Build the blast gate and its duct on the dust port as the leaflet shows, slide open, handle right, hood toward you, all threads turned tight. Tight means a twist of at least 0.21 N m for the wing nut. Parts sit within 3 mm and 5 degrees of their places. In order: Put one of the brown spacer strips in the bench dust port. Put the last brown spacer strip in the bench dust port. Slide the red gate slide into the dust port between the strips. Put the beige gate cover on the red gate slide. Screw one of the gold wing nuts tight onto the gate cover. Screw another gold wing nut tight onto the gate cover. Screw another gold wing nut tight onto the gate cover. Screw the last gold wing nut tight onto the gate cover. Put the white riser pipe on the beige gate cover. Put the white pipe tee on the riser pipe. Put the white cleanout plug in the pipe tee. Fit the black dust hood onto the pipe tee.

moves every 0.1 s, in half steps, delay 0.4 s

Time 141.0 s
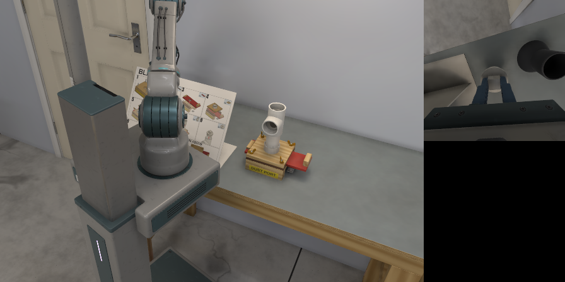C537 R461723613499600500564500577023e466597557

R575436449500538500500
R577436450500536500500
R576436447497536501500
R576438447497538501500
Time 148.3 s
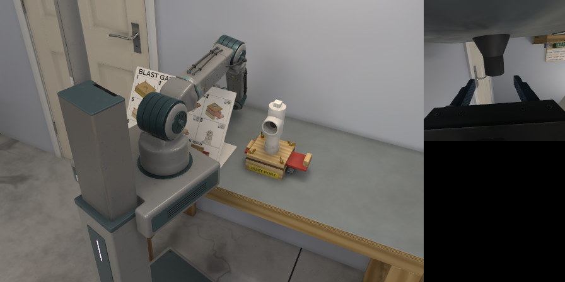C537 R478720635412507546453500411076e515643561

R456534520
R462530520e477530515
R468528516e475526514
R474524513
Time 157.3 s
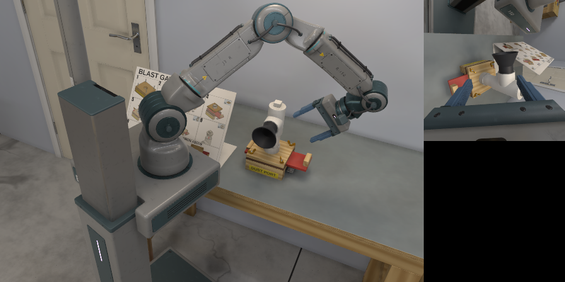C537 R574679502434569530439427532088e538595501

R499500502500500500500
hold
hold
hold
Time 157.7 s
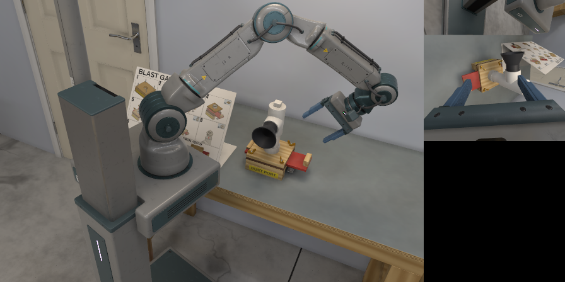C537 R579676498439574528434433534091e538595499

hold
hold
hold
hold
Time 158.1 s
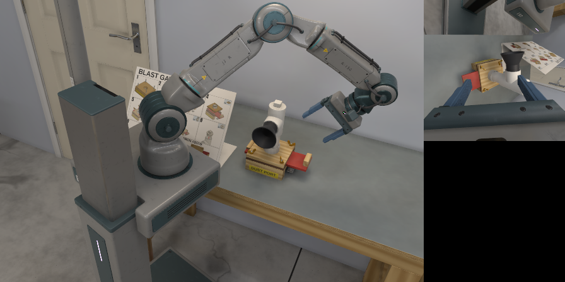C537 R579676498439574528434433534091e538595500

hold
hold
hold
hold
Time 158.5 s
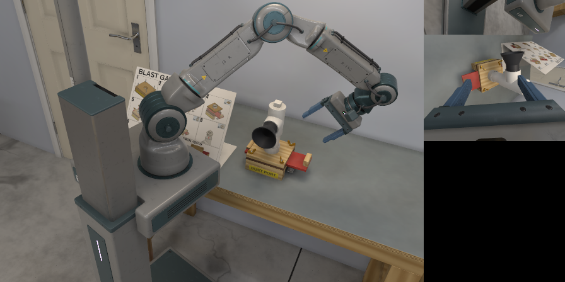C537 R579676498439574528434433534091e538595500

hold
hold
hold
hold
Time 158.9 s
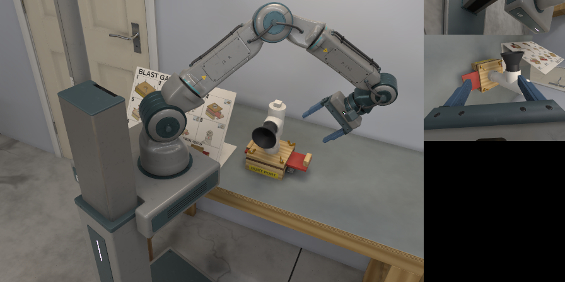C537 R579676498439574528434433534091e538595500

done
